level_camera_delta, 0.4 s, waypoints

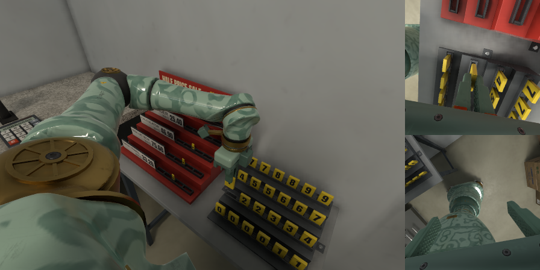R 286 126 -78, 0 100 0, 56 0 -83, 110. L 79 438 365, 0 100 0, 62 0 78, 7. Base. Head 56 38. Camera 552, 0 62 78, 100 0 0

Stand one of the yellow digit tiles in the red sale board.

R500500500 L378468555500500500493 B500500500 E500500
